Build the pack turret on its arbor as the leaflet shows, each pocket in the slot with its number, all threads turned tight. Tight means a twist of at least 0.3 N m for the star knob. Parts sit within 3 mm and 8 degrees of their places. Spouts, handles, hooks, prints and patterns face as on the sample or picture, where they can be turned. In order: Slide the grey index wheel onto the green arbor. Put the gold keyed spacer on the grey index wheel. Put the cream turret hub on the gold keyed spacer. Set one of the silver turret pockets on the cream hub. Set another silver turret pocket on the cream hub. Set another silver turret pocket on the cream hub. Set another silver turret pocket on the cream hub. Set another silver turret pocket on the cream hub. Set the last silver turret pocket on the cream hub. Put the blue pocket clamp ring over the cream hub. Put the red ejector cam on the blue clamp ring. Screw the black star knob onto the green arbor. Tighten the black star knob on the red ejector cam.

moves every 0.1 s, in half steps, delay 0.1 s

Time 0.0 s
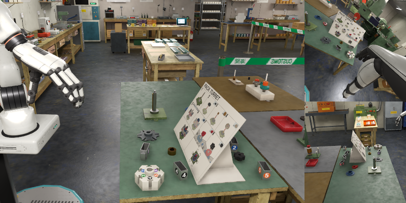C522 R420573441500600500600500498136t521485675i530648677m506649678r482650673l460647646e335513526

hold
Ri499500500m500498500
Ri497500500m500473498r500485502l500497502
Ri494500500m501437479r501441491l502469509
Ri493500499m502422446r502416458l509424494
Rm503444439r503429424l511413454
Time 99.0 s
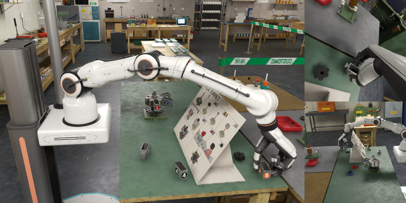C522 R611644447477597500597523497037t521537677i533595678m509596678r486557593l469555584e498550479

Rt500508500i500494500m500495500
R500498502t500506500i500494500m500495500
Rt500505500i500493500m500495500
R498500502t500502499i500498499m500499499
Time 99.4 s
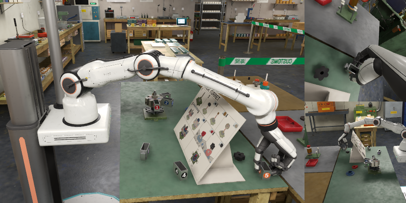C522 R611644447477597500597523497029t521542677i534592679m509592678r486557594l470555584e498551479

Rt501516495i499492497m500494497r500501498l500500498
Rt503531490i498487495m499488495r500500496l500500496
Rt505539485i497481494m499483493r500500496l501501496
R498496500r500500496l501501496
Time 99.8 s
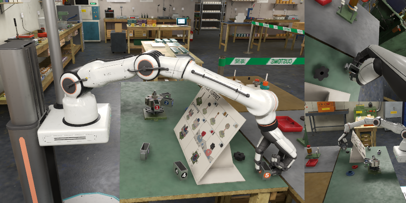C522 R611644447477597500597523497025t521544676i534590678m509591677r486557592l470556583e498551479

R496486500t505536486i497480493r500500496l501501496
R496472504m499482493r500501496
R499444520t504534487m499482492r500501496l500501497
R499424540r500501496l500501497
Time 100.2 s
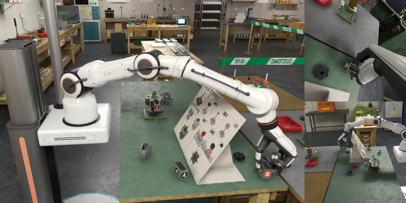C522 R610641447477597500597523497024t521546676i534591678m509591678r486557586l470557578e498549479

R499416568
R496422592500502500500r499501496l500501497
R487432605500504500500
R478436609500508500500
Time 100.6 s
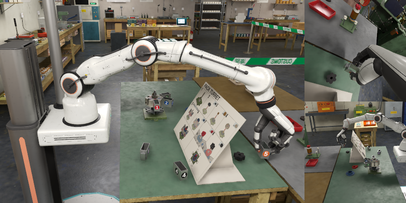C522 R611625461478597501597522497024t521546676i534591678m508591678r486558582l469558574e495537486

R472442608500514502500r500502499l500501499
R470446610500520502500
R466448612500526500500
R464448612500528500500i497479493r499502499
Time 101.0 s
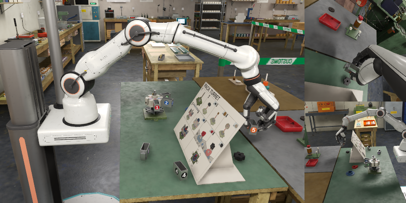C522 R606613485478598502597522486024t521546676i534591678m508591678r486560580l469559572e487521498

R462452610500528500500
R462454608500530502500
R458454607500534502500
R457456605500536502500
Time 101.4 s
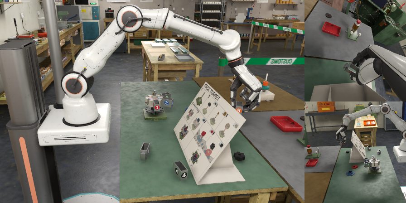C522 R598603509481598507591521465024t521546676i534591678m508591678r485561579l469560572e477511509

R453460601500536500500
R449464601500536500500
R443464602500538502500
R439468598500538502500
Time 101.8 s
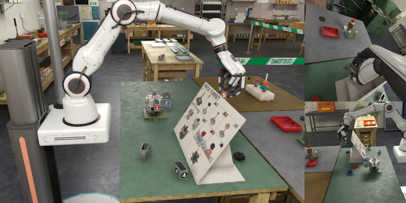C522 R588594532485598512578519441024t521546676i534591678m508591678r485561579l469560572e469505519

R433472592500538502500
R426478587500538504500
R416480580502538504500
R409482574500538502500
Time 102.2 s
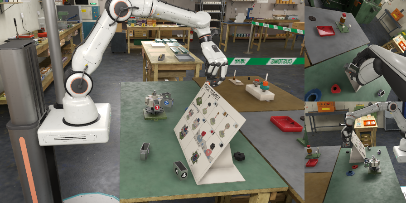C522 R577588551490598515560518422024t521546676i534591678m508591678r485561579l469560572e463503527

R401486563500538502500
R398488557500538504500
R390490552500540504500
R389492546500538504500
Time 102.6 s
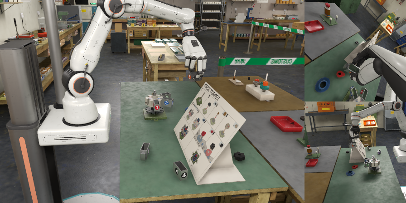C522 R554584569496598517532518407024t521546676i534591678m508591678r485561579l469560572e454500531

R385494544502538504500
R385498540502536506500
R381504538500534506500
R379512536500534504500
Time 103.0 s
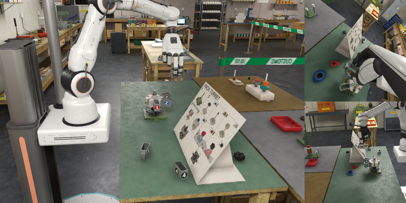C522 R530583579502598518504518402024t521546676i534591678m508591678r485561579l469560572e446497532

R383526532500532504500
R388540528500530506500
R394562523500528506500
R407578518502526504500
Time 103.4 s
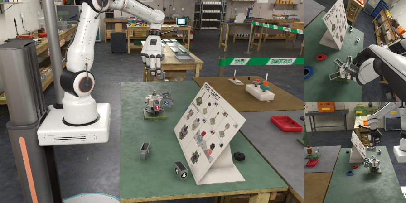C522 R505589586506599516480517404024t521546676i534591678m508591678r485561579l469560572e438495532

R427582511502522504500
R443580506502518504500
R468562502502510504500
R486542499502504504500
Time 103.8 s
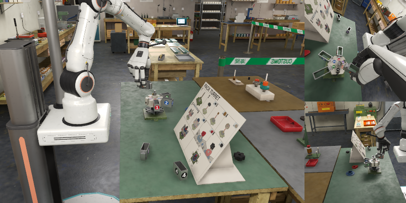C522 R488607589509599514463517409024t521546676i534591678m508591678r485561579l469560572e437495534

R496524500
R498514498
R500504498502500502500
R500500498
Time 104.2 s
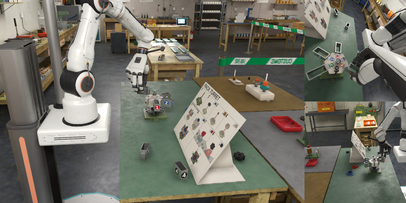C522 R486613589508599515461516409024t521546676i534591678m508591678r485561579l469560572e438496536

hold
Rt505533488i496478492m500481492
hold
hold
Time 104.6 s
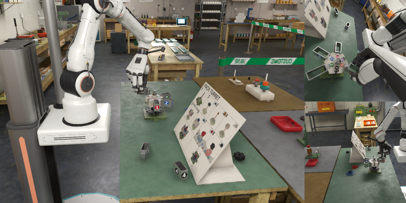C522 R487614589507599515461517409024t521546676i534591678m509591678r485561579l469560572e438496536

hold
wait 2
R500498494
hold
hold
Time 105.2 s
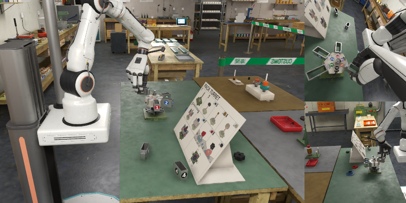C522 R487614589507599515461517409024t522545676i533591678m510591678r485561579l469560572e438496536

hold
R498500498
R496502496498500500500
R494502496
R492502495
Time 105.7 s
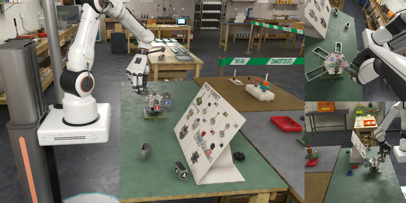C522 R486614589507599515461516409024t522545676i533591678m510591678r485561579l469560572e438496536

R494504496498500500500
R496506498
R500508500
R502506500
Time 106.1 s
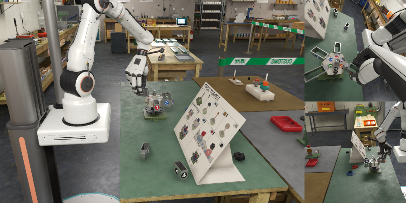C522 R485615588507599513461515409024t522545676i533591678m510591678r485561579l469560572e438496537

R502504500
R500504498
R500504496t503533488i498478492
R500506496
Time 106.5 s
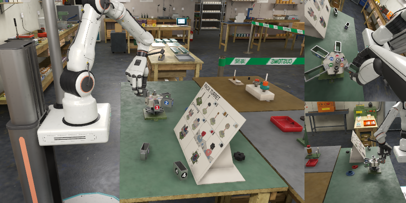C522 R486617589507599513461515409024t522545676i533590678m510591678r485561579l469560572e439497538

R500508496
R500508496
R500508496
R500508496
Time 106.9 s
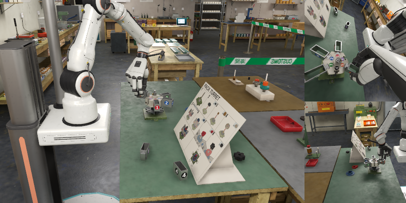C522 R486619588507599513461515409024t521545676i535590678m510591678r485561579l469560572e440497539

R500510498
R500510498
R500510498
R500508498
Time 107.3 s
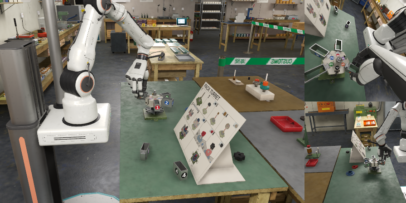C522 R486621588507599513461515409024t521545676i535590678m510591678r485561579l469560572e440498540

R498508498502498500500
R498508496
R500508496
R500506498
